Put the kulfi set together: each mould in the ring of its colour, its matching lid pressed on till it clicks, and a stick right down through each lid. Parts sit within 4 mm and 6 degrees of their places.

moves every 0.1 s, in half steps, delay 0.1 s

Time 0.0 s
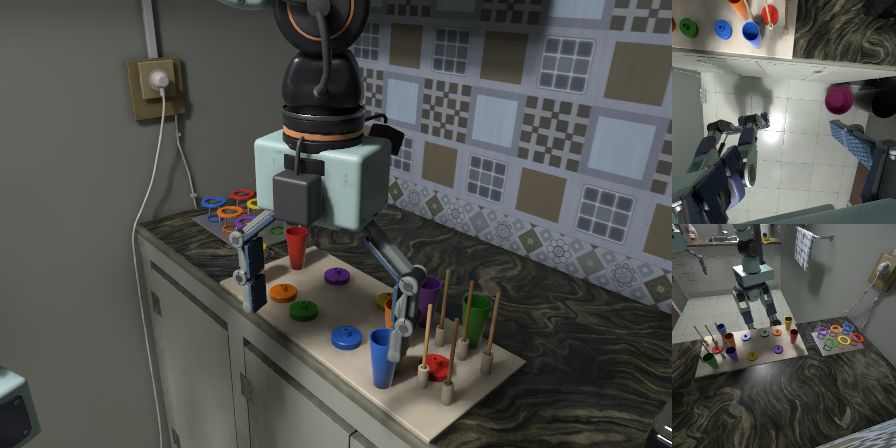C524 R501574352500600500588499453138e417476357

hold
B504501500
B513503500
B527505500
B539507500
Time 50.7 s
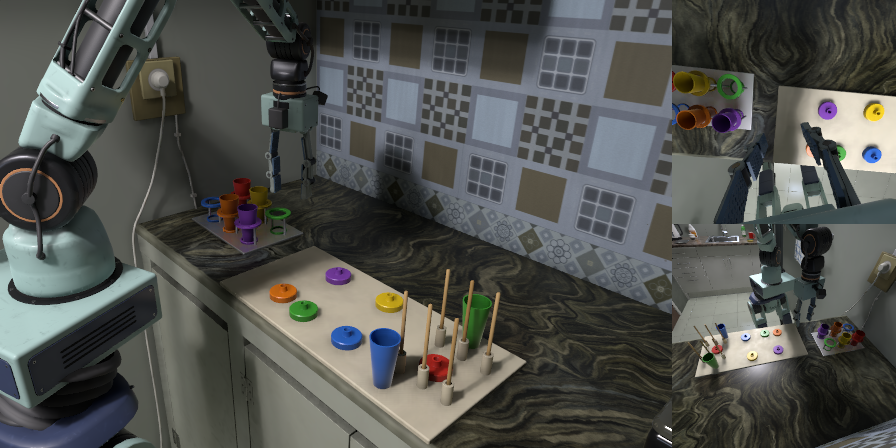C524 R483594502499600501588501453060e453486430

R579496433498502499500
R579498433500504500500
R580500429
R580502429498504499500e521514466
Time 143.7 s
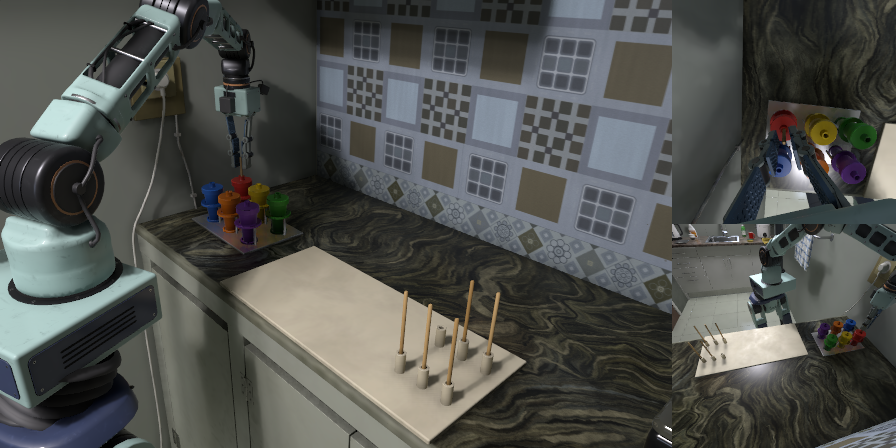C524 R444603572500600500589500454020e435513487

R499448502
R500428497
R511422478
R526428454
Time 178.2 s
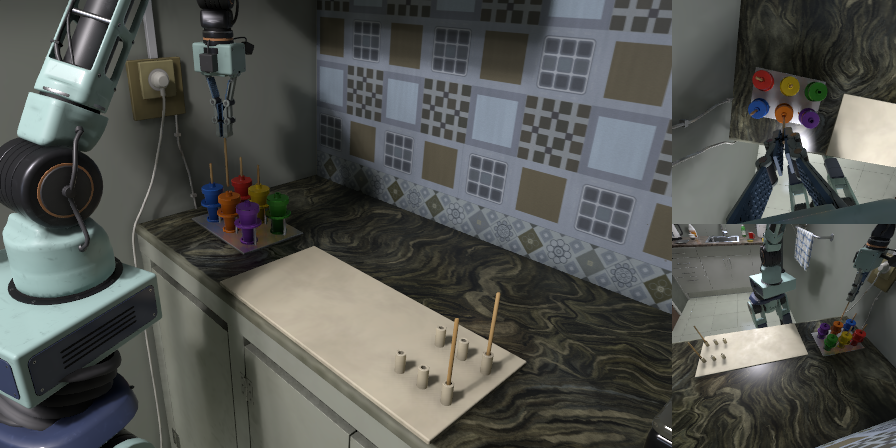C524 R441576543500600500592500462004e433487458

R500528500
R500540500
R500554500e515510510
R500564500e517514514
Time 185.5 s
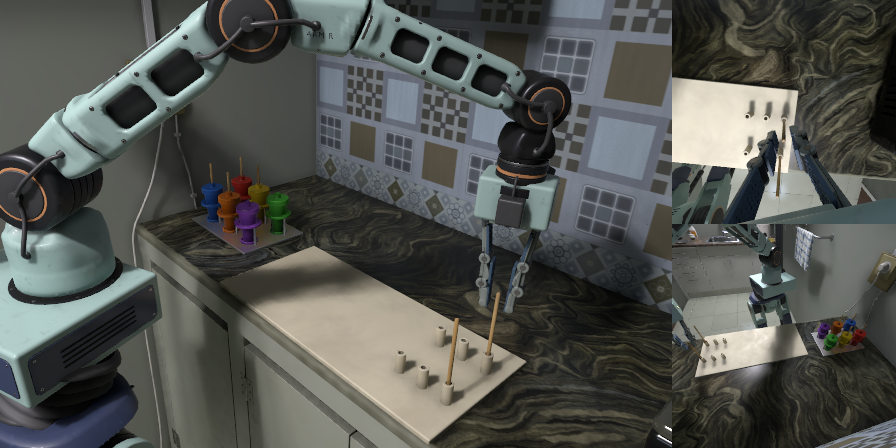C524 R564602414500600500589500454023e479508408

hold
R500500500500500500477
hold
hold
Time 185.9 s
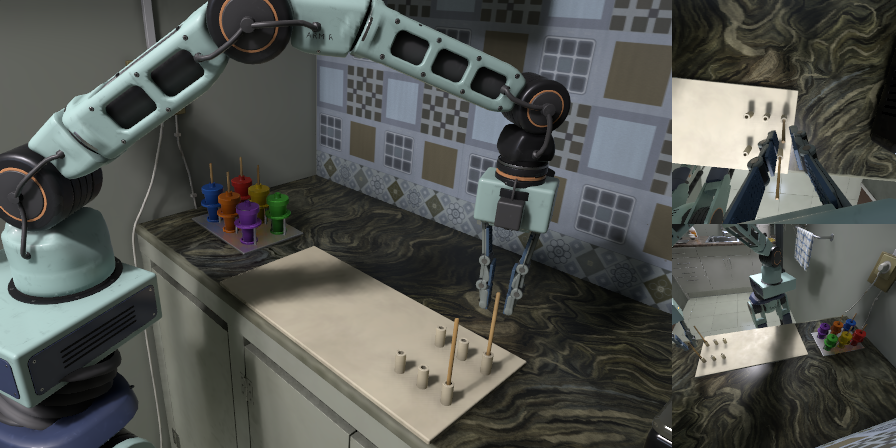C524 R564603414500600500589500454018e479508408

hold
hold
hold
hold
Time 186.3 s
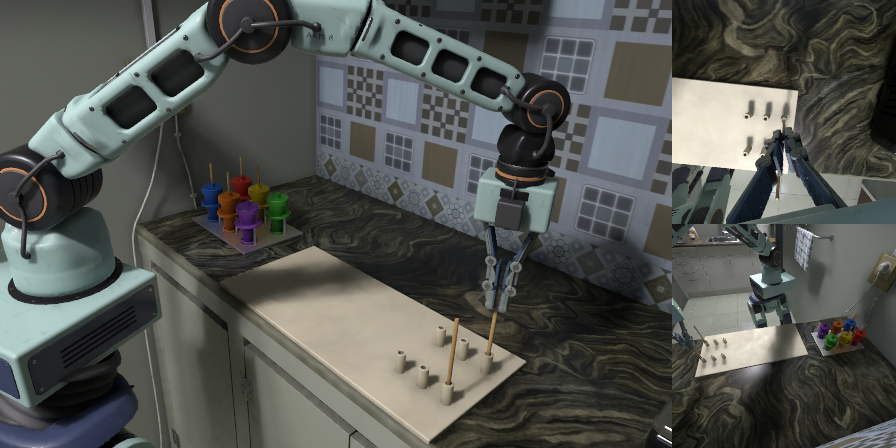C524 R564603414500600500589500454004e480509408

hold
R500488500
R500472500
R502448501
R499430502
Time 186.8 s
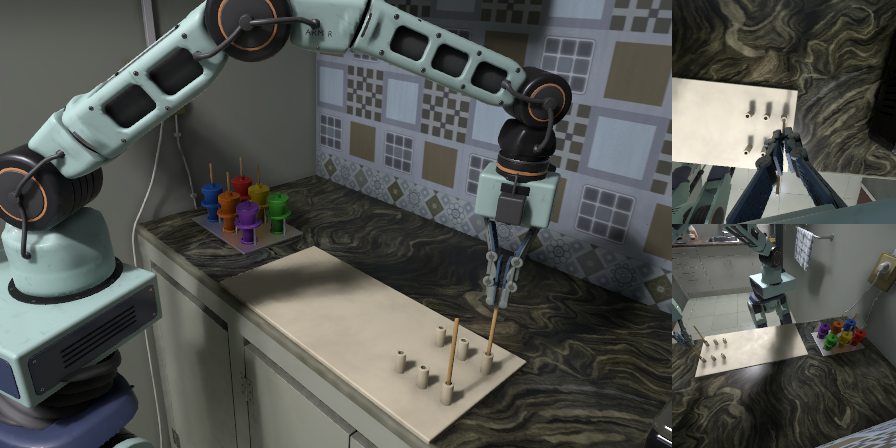C524 R564600414500600500589500454004e479508408

R496412505
R490404512
R470422538
R452446565
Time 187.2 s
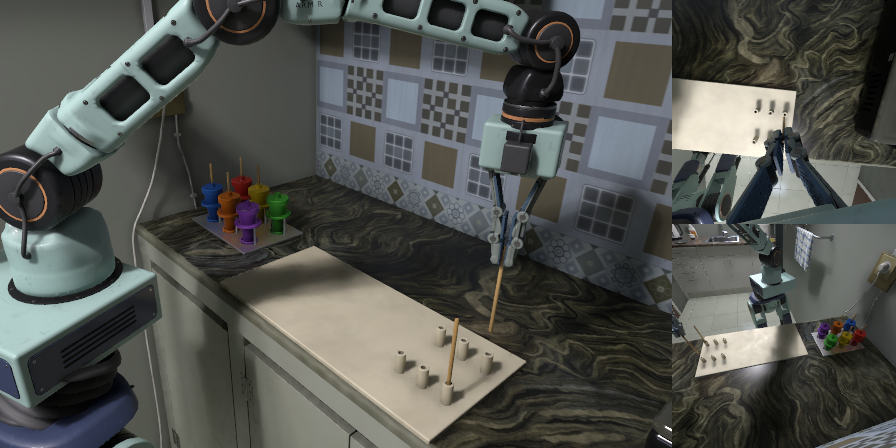C524 R563582416500600500589500454004e475503410

R441466578e453452521
R438476581
R438482581
R438486584
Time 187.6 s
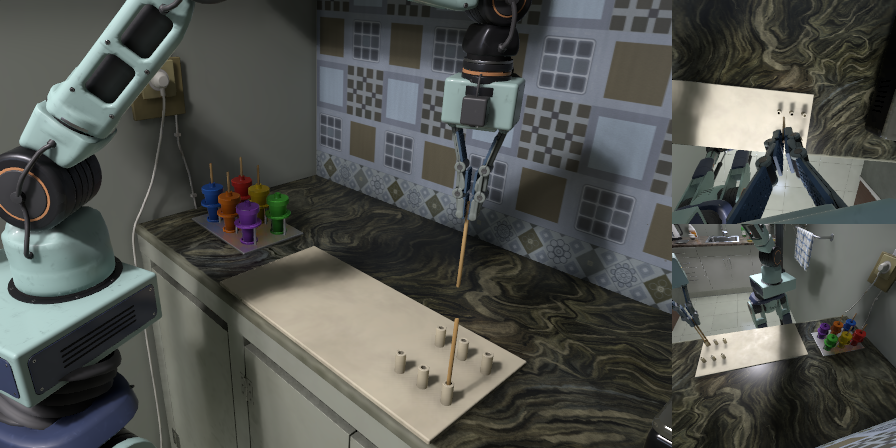C524 R551573431500600500589500454004e465493415

R436488584
R438490581
R437492583
R437494586
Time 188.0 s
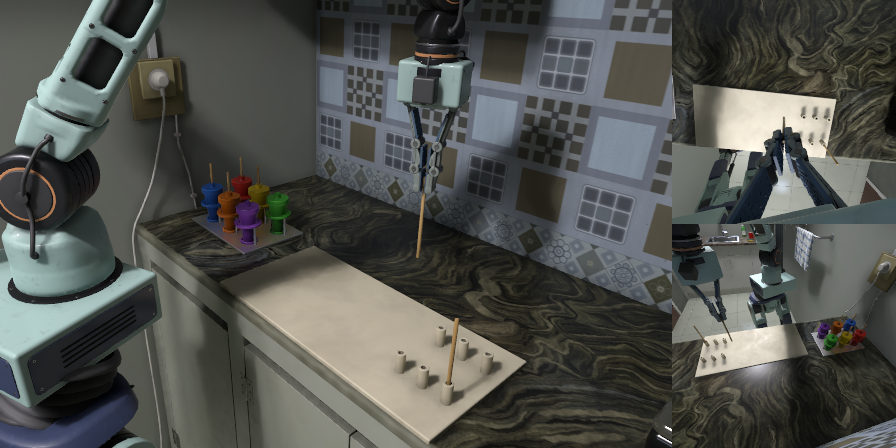C524 R537570450500600500589500454004e456486421

R437494586
R437496583
R438498581
R437498583
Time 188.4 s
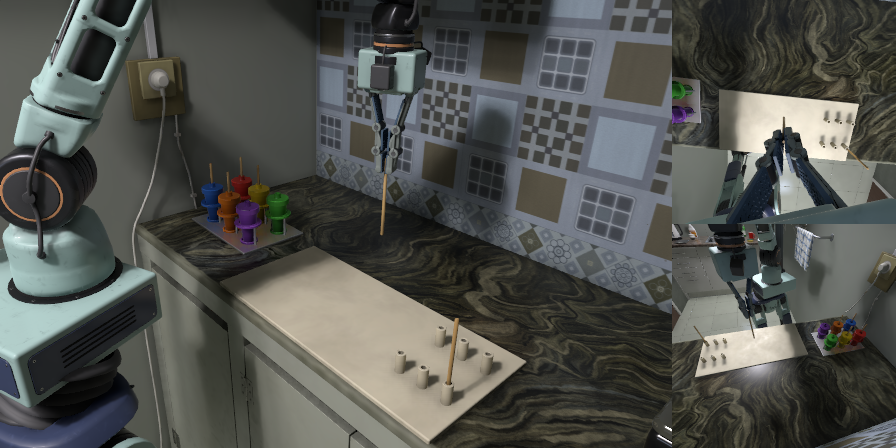C524 R524569469500600500589500454004e448482426

R436498584500500500500
R436500584
R438500584
R438502584e498506524
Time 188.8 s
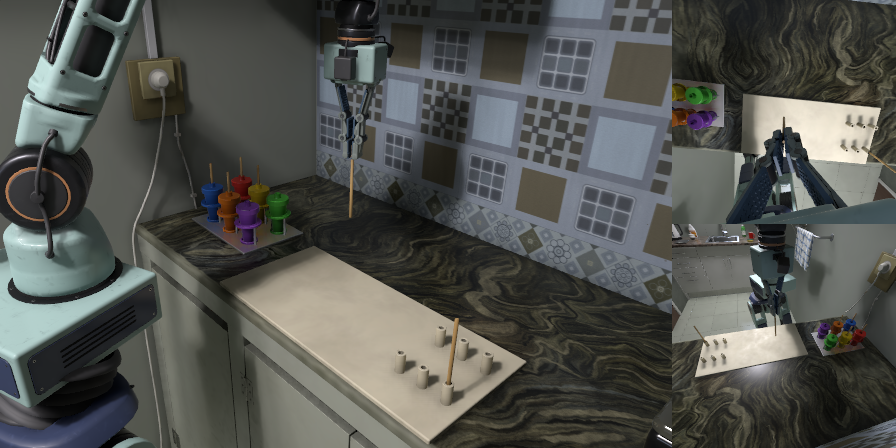C524 R510569488500600500589499454004e444481432

R438504584e501508527
R437504583e500508531
R437504583
R437506583
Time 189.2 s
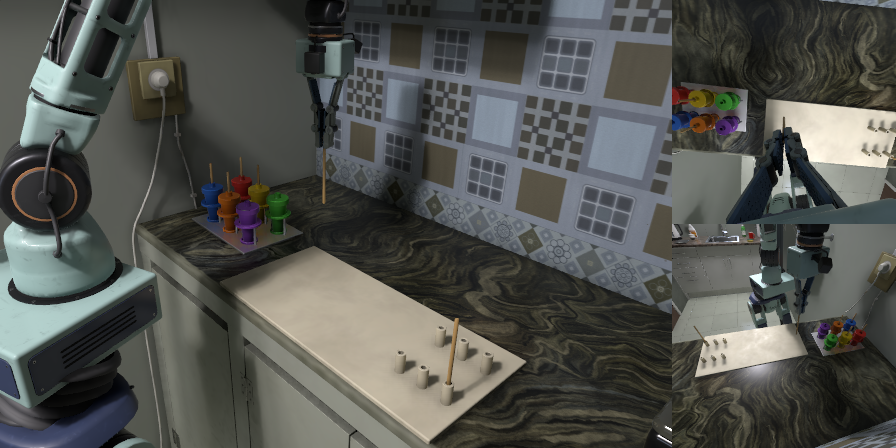C524 R496569506500600500589500454004e443482438

R437506583
R440508583
R440510583
R442512577
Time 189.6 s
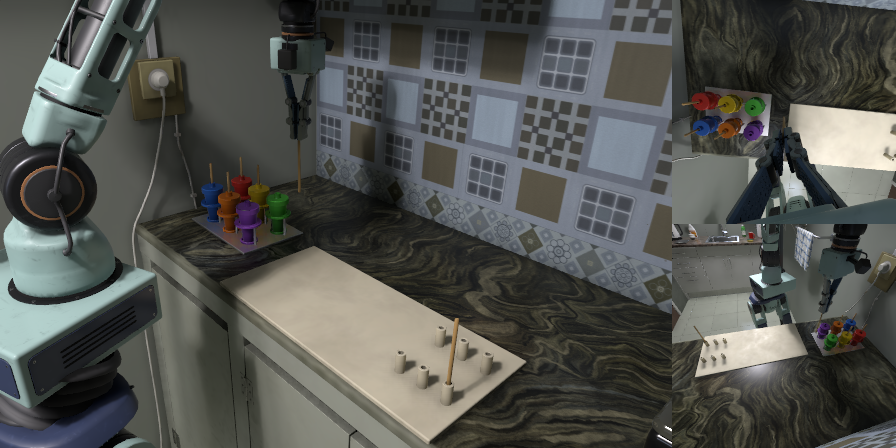C524 R483571525500600500589500454004e443486448

R450514565
R460514553
R476514534
R487512518
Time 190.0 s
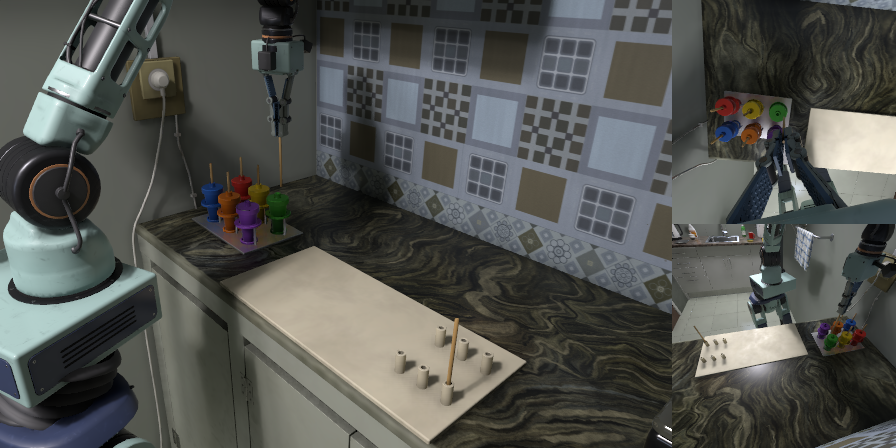C524 R472574540500600500589500454004e442490458

R495506506
hold
hold
hold
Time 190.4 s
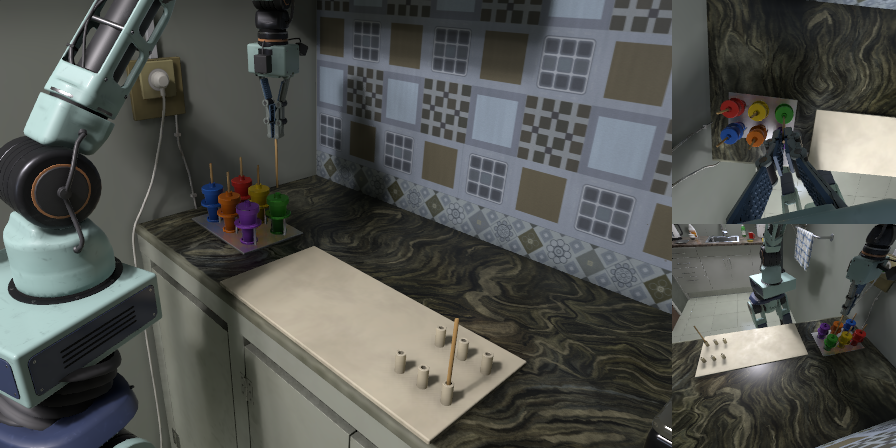C524 R470575542500600500589500454004e442491459

R501510498
R501520498
R501526498
R500528500
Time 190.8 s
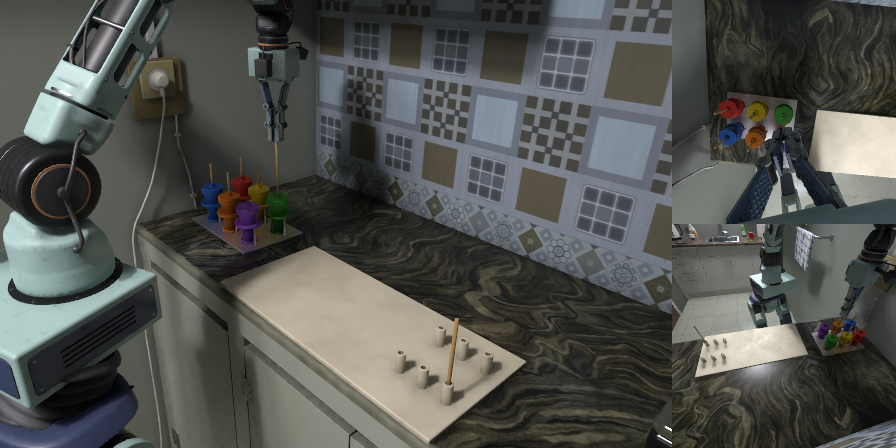C524 R470578542500600500589500454004e443491460

R500540500
R500552500
R500564500
R500570500
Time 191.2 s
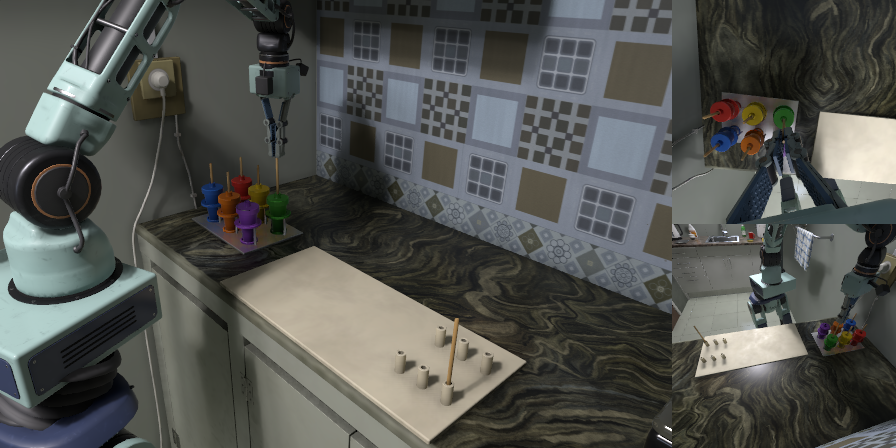C524 R470588542500600500589500454004e444493461

R500566500
R500552500500500500500e515516510
R500536500
R500522500
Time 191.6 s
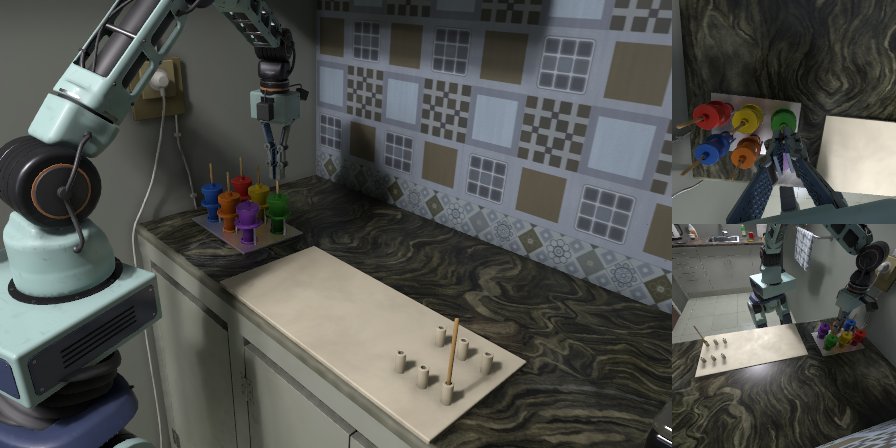C524 R470601542500600500589500454004e447497464

hold
R500502500
hold
hold
R500502500500500500514
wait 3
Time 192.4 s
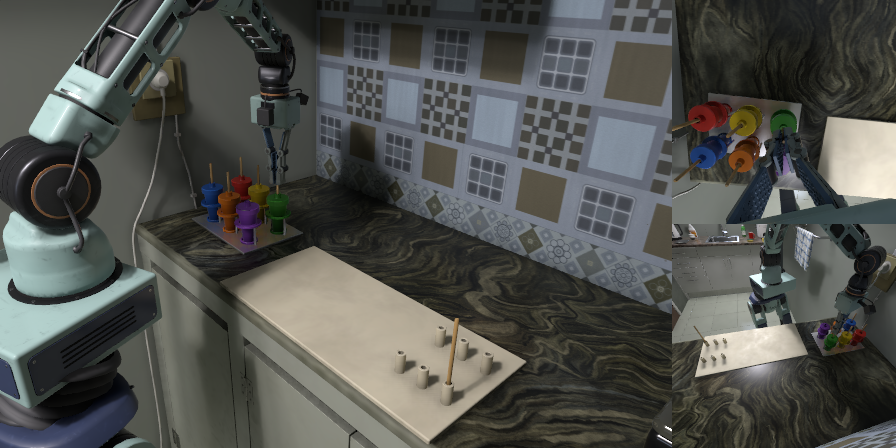C524 R470603542500600500589500454004e447497465

hold
hold
hold
hold
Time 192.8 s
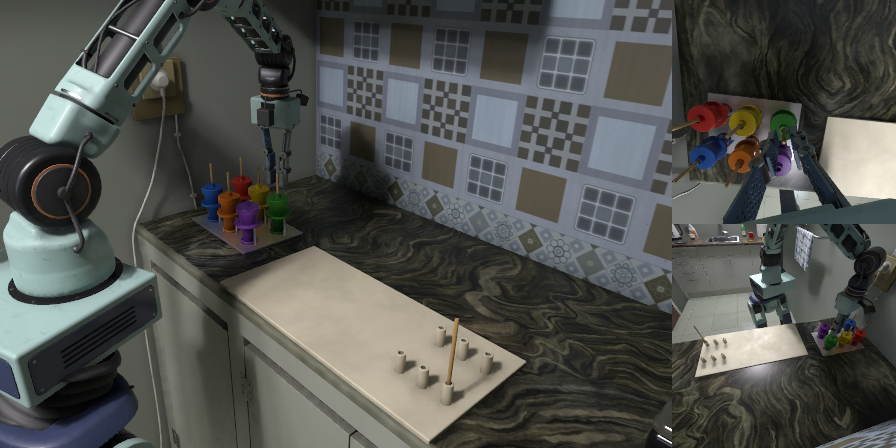C524 R470603542500600500589500454020e447497465

R500492500
R500480500
R500458500
R500434500
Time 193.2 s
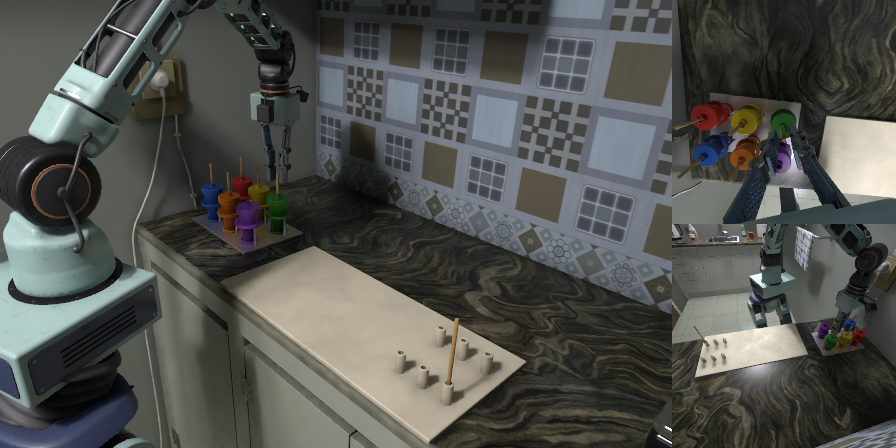C524 R470600542500600500589500454020e447497464

R510422482
R525424453
R538440428
R546460413
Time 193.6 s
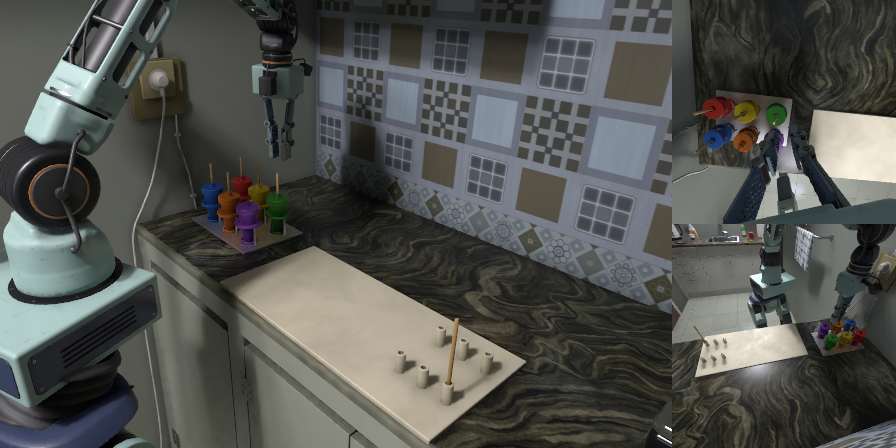C524 R474584535500600501589500454020e444491457

R549476405
R552484402
R552488405
R554492404
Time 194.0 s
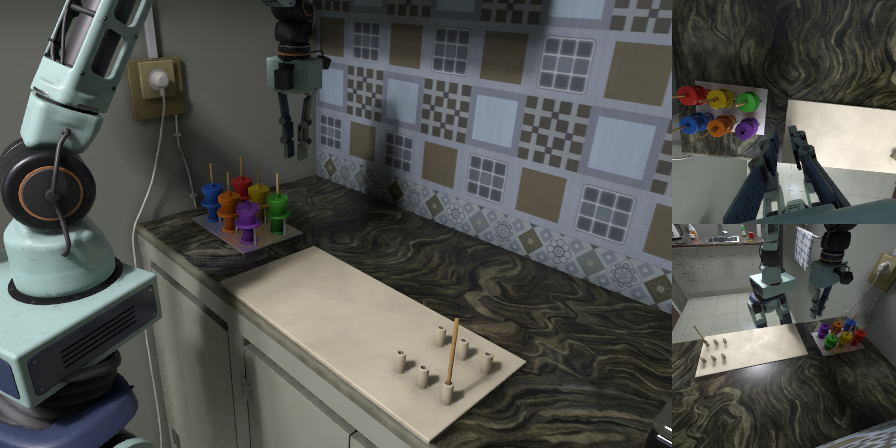C524 R484578514500600501589500454020e441483443

R552496402497500500503
R552500402
R551502404
R552502402500500500500
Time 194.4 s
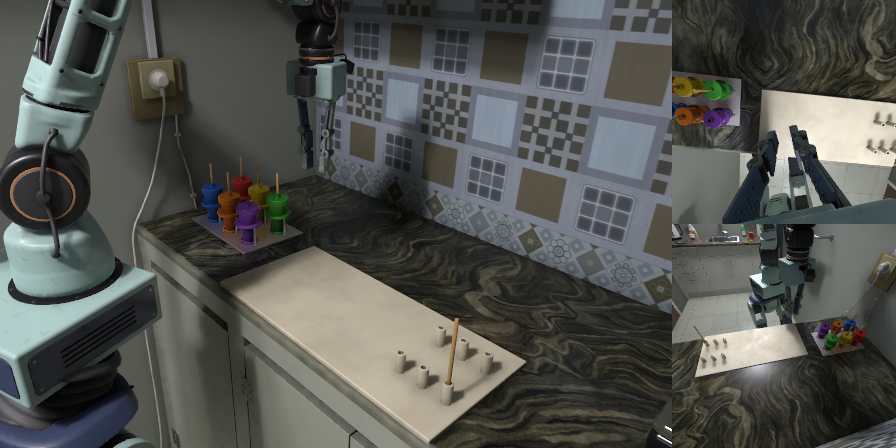C524 R496578493500600500589500454023e439479433

R554502404e502494464
R551504404
R552506405
R551508404
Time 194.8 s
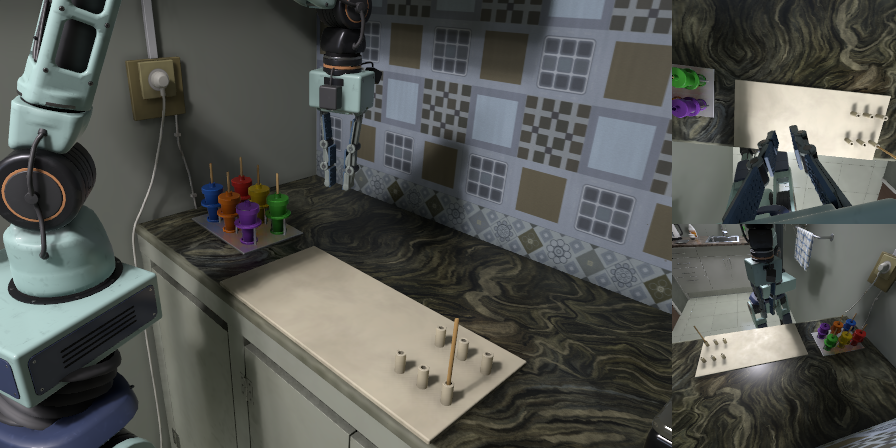C524 R507578471500600501589500454023e438478426

R551510404
R552510402
R552510405
R551512407
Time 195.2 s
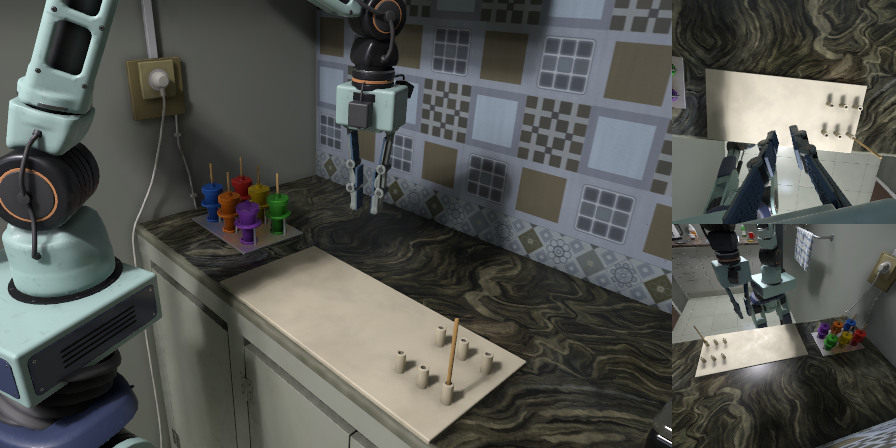C524 R518580450500600501589500454023e441478421

R552514405
R552514402
R552514405
R551518404e538522464
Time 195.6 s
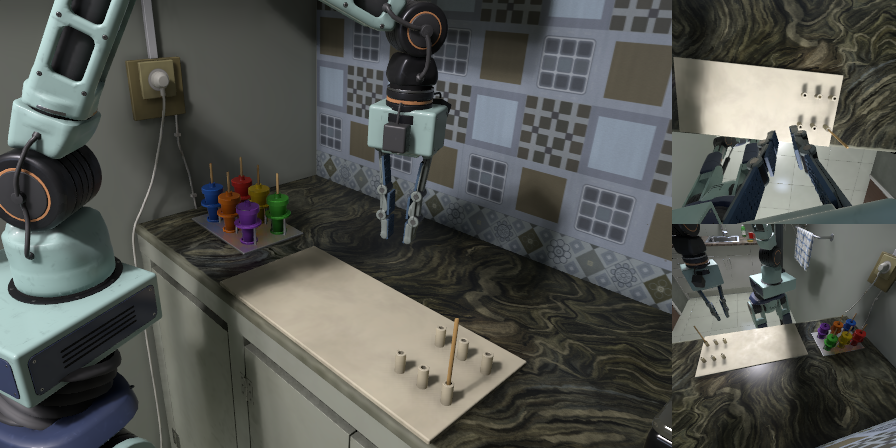C524 R529583428500600500589501454023e448481415

R551520407
R551520407
R545522417
R536522431
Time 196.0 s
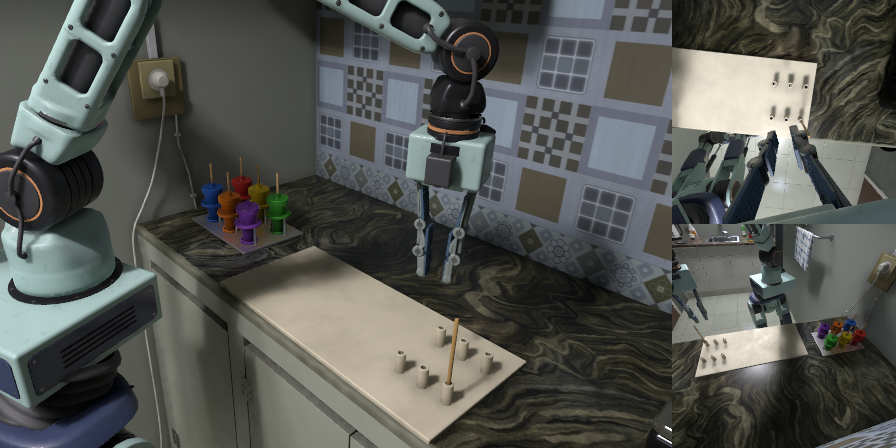C524 R540588408499600500589501454023e457487408

R526520448
R516516472
R508510488
R503504497
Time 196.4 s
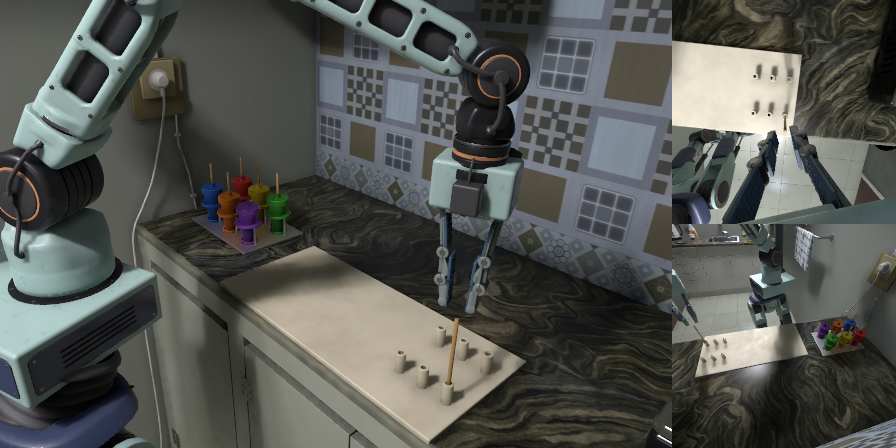C524 R545592398500600500589500454023e462492403

hold
hold
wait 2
R500512500
R500526500
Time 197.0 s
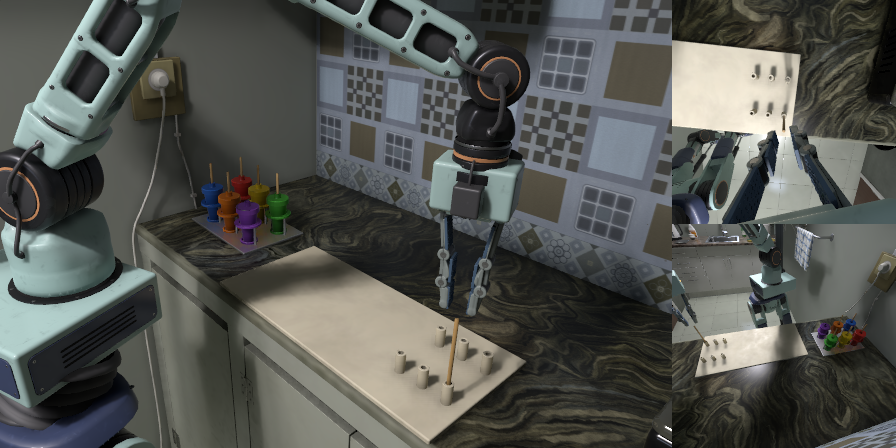C524 R545592398500600500589500454023e463492403

R500540500
R499546502
R500538500
R500522500
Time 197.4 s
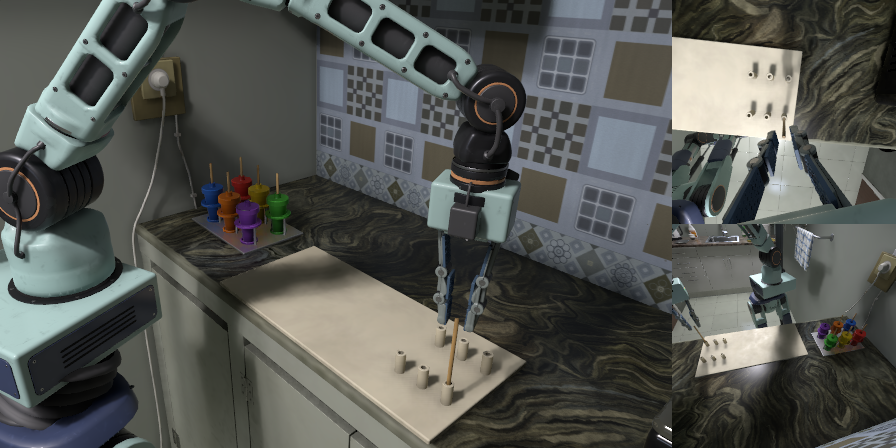C524 R545600398500600500589500454023e465494403

R500510500
hold
hold
R500500500500500500477
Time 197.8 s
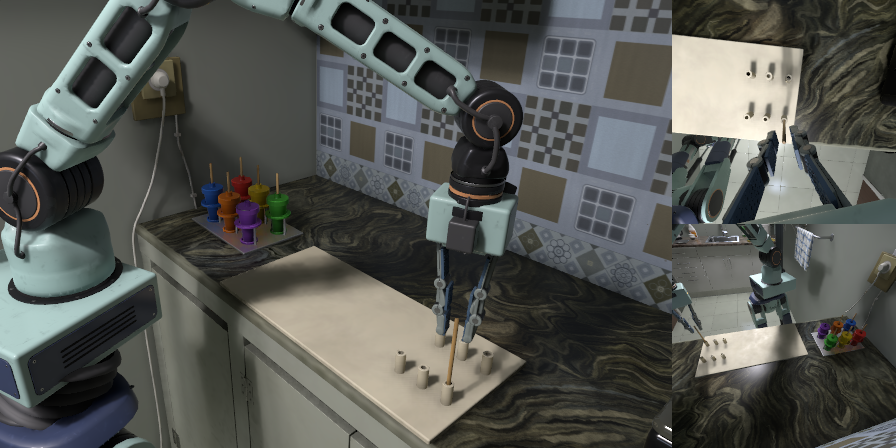C524 R545603398500600500589500454023e466495402

hold
hold
hold
hold
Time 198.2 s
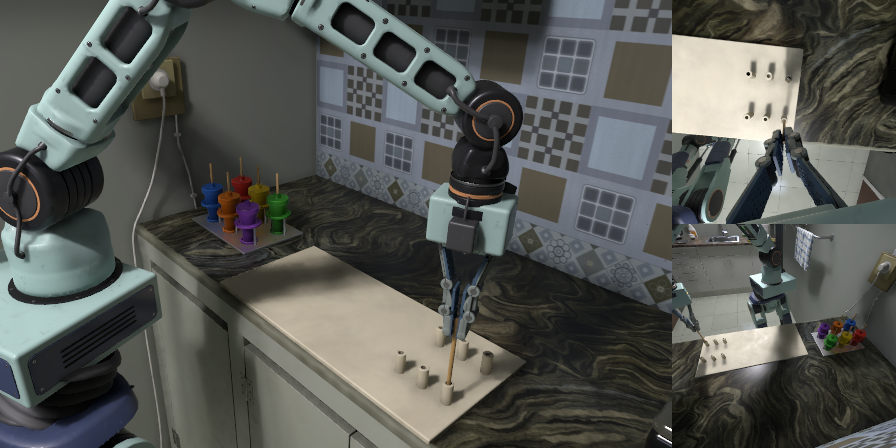C524 R545603398500600500589500454005e466495403

hold
hold
hold
R500488500
R500474500
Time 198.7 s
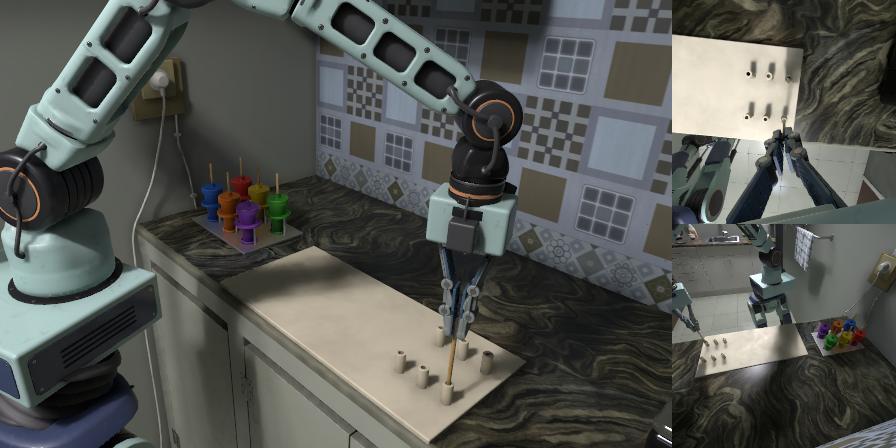C524 R545603398500600500589500454004e466495403

R498448499
R500426500
R496410505
R491406513
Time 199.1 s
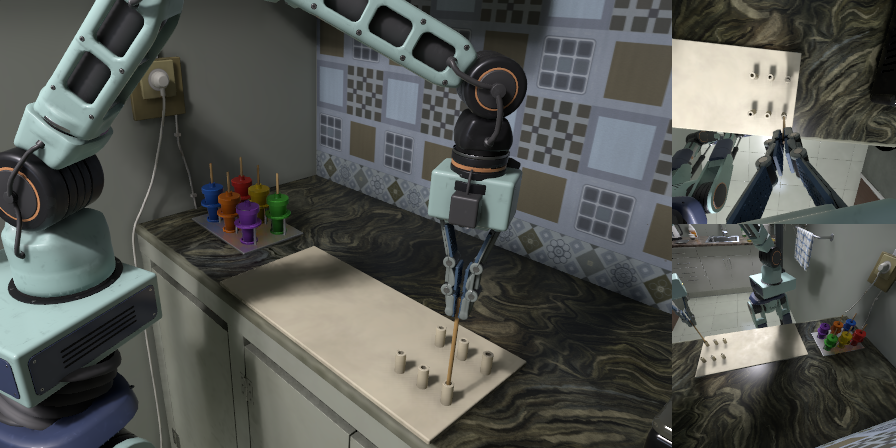C524 R545592398500600500589500454004e462492403

R472424539
R454448566
R444464581
R440474585
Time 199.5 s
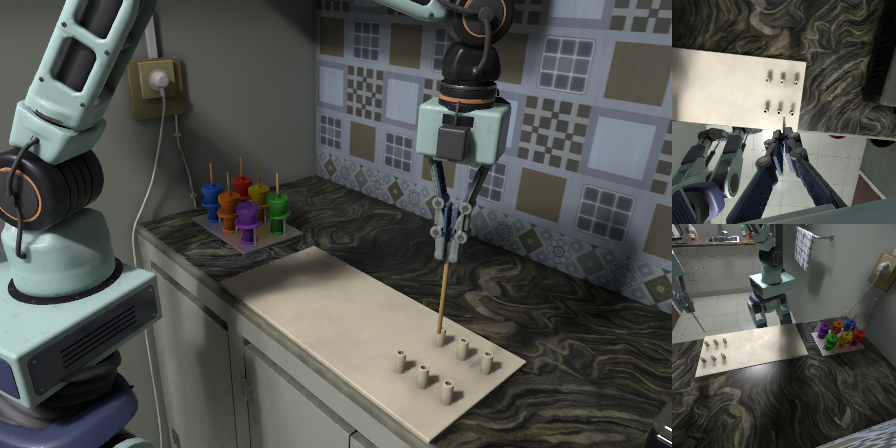C524 R539576406501600500589499454004e453485408

R438482584
R438486584
R441488584
R441490584
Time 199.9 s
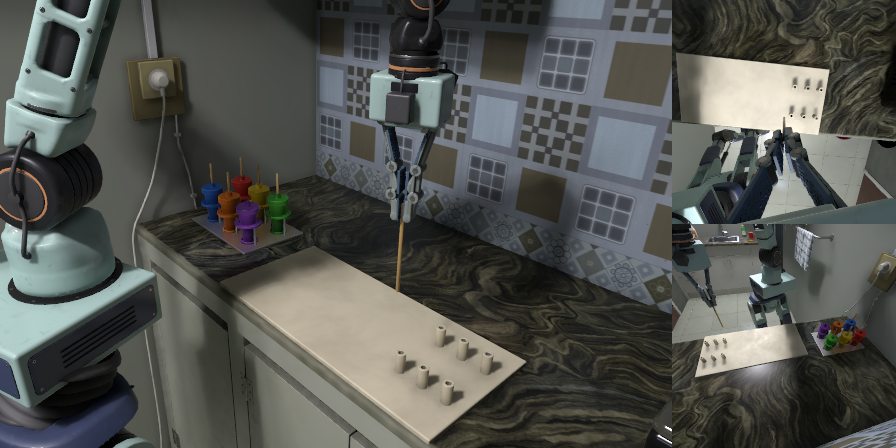C524 R526571425501600500589499454004e441478414

R440492585
R440494585
R437496586
R438496584
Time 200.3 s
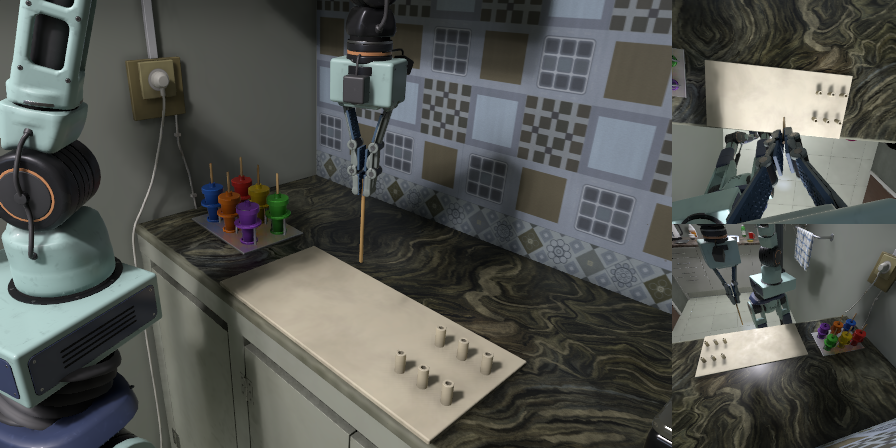C524 R513569444501600500589499454004e432475419

R439496587
R439498587
R438500584
R438500584
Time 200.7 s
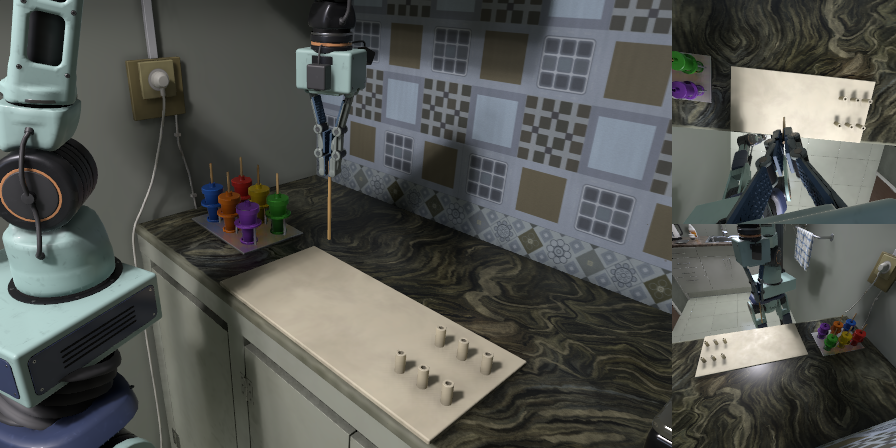C524 R500569463501600500589499454004e426474422

R439500587
R440502585
R440502585e511504512
R440502585
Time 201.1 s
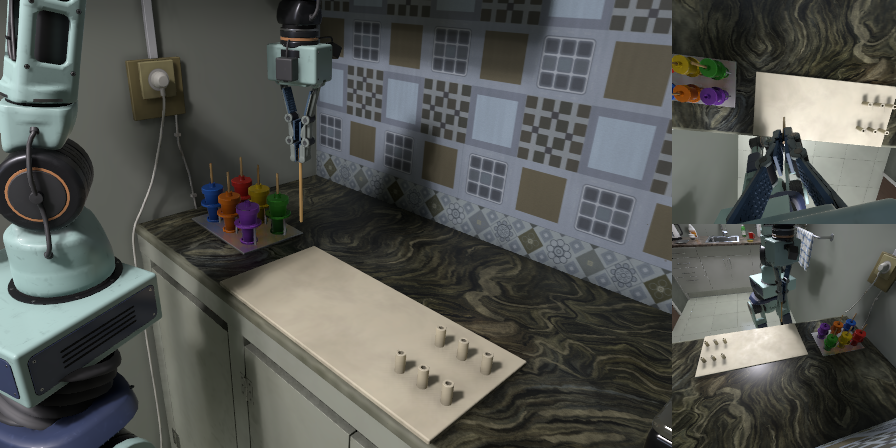C524 R486569482500600500589499454004e424474425

R440504585
R440506585
R440506585
R441508584
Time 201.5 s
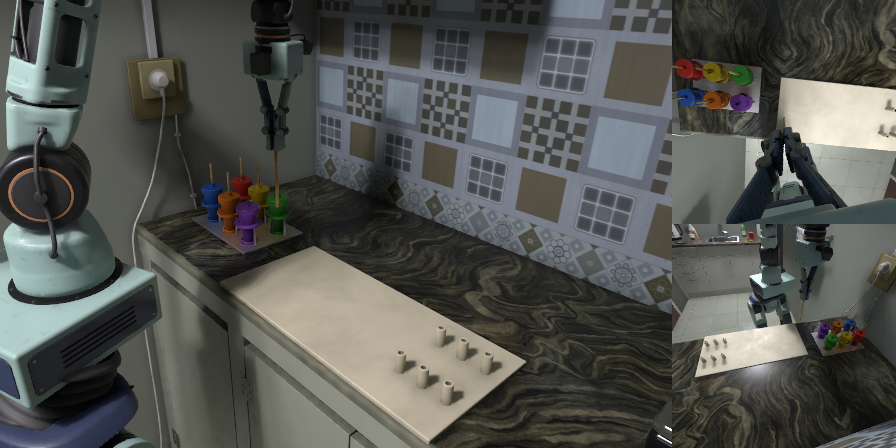C524 R473570501500600500589500454004e428475430

R441510584
R444512578
R453514567
R463514552
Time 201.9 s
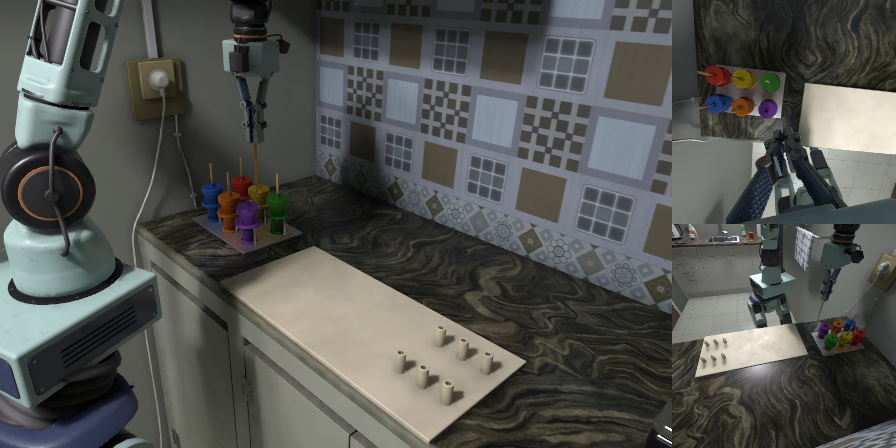C524 R460572520500600500589500454004e433479440

R476512534
R486512520
hold
hold
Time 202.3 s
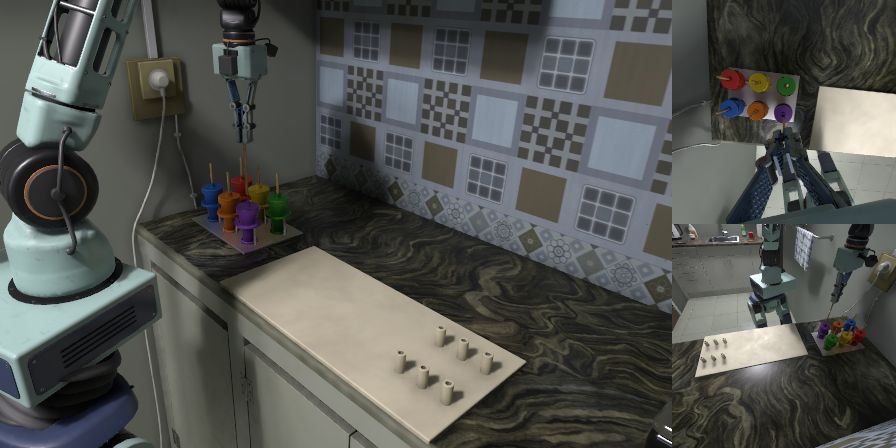C524 R454575528500600500589500454004e435481446

hold
R500500500
R500502500
R500510500
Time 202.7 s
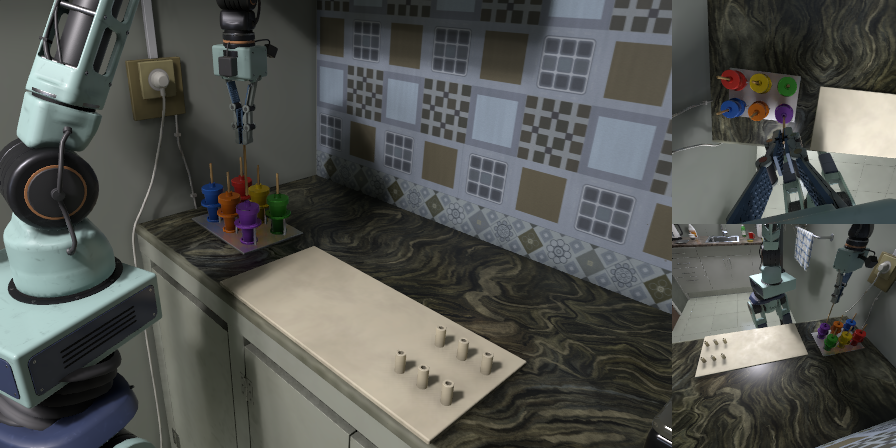C524 R454575528500600500589500454004e435481446

R500520500
R500526500
R500530500
R502540501
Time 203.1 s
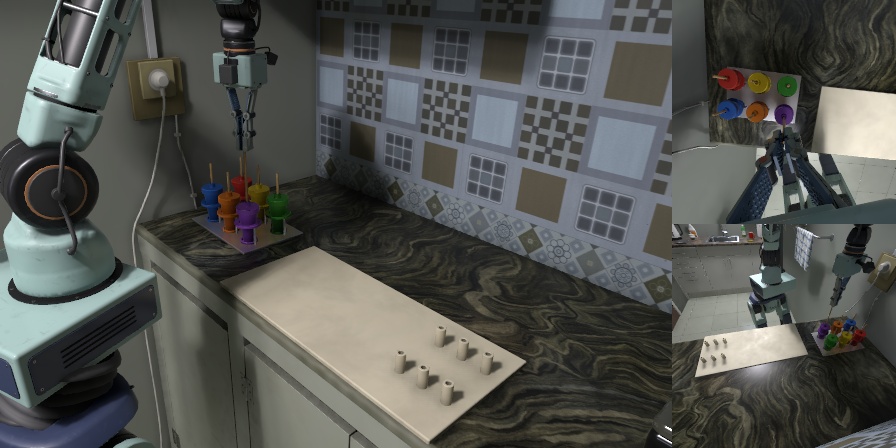C524 R454579528500600500589500454004e436482447

R500552500
R500564500
R500570500
R500566500e523518520
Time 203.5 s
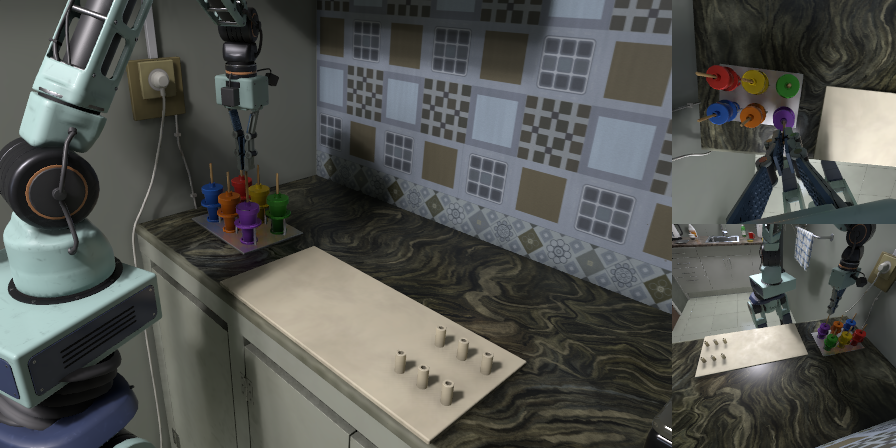C524 R455592528500600500589500454004e438484450

R500556500
R500536500
R498522499
hold
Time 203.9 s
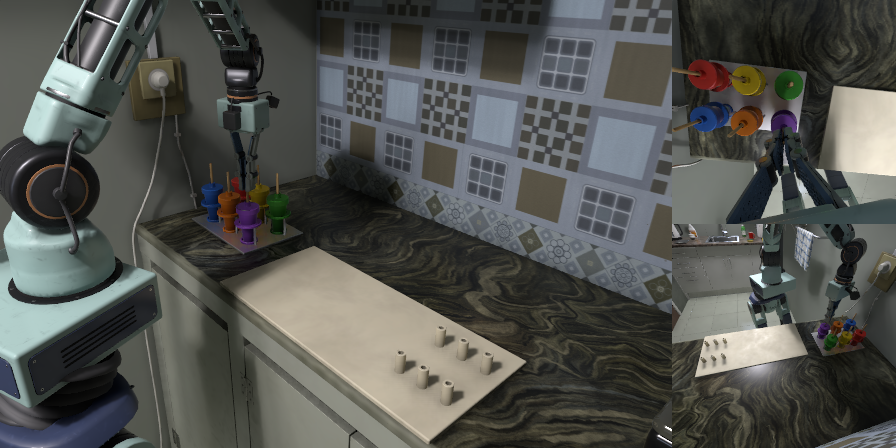C524 R455602529500600500589500454004e442488453

hold
R500504500
hold
R500500500
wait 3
R500500500500500500514
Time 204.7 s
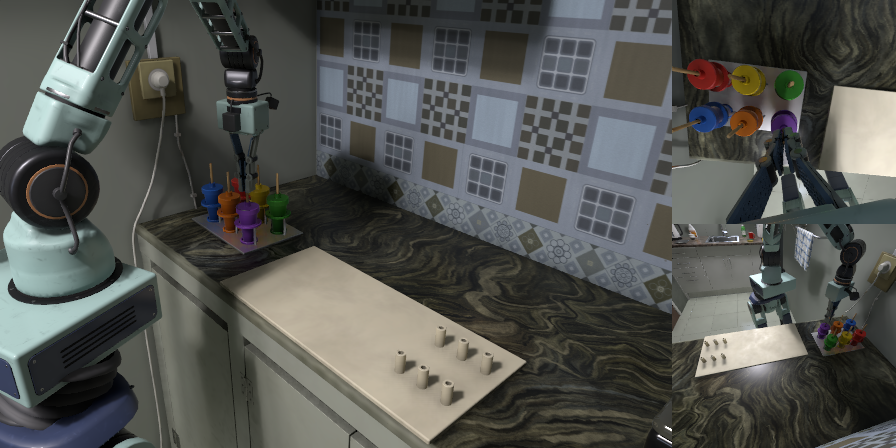C524 R454603529500600500589500454004e442488454

hold
hold
hold
hold
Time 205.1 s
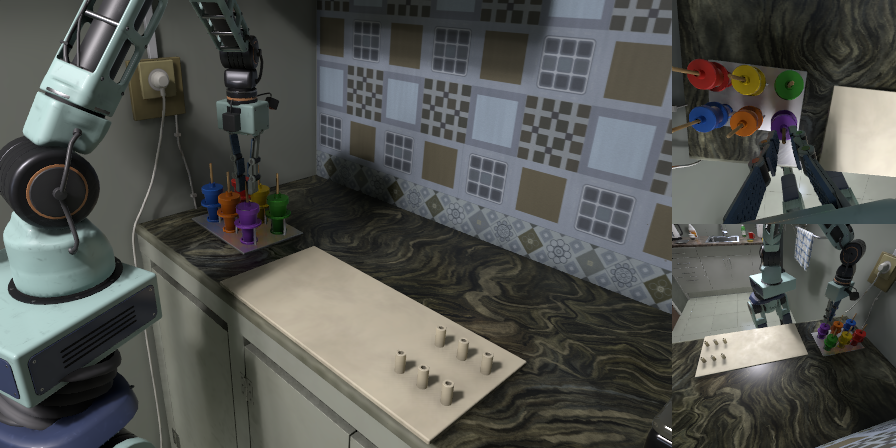C524 R454603528500600500589500454020e442488454

R500494500
R500486500
R500468500
R500448500
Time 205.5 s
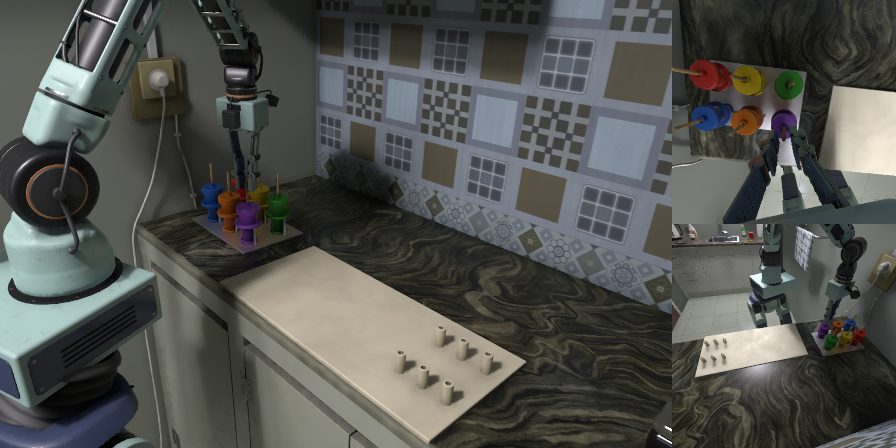C524 R454600528500600500589500454020e442487453

R490432497
R474422493499500502540
R461426490497500500540
R454436489498500499540
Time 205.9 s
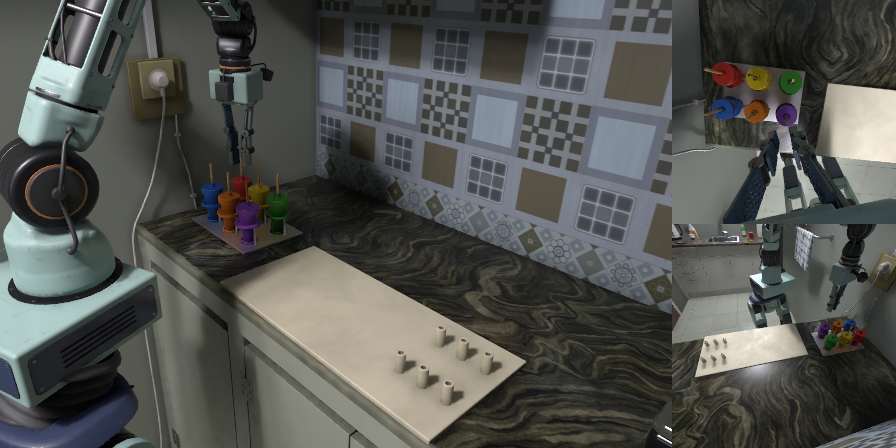C524 R451585528500600500589500454023e437483448

R452452491500500500540
R459468489500500500540
R470484492499500502540
R481496494499500502540
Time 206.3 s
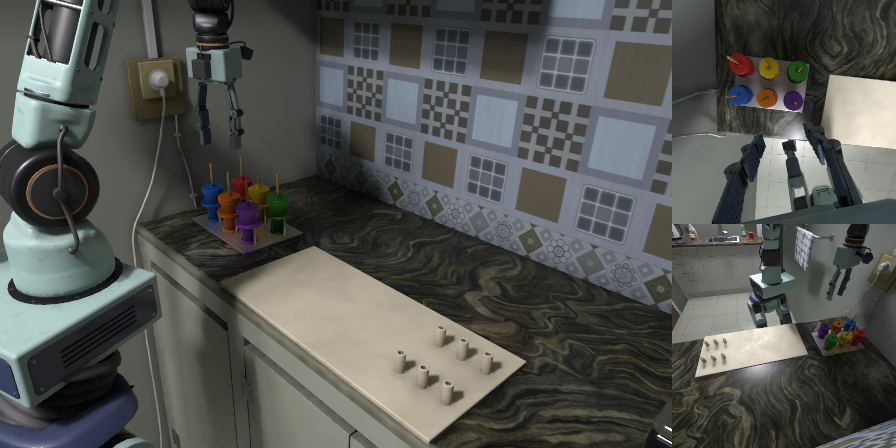C524 R441575525500600501589500454075e429478443

R491502498500500500540
R497502500500500500540
R500500500500500500528
hold
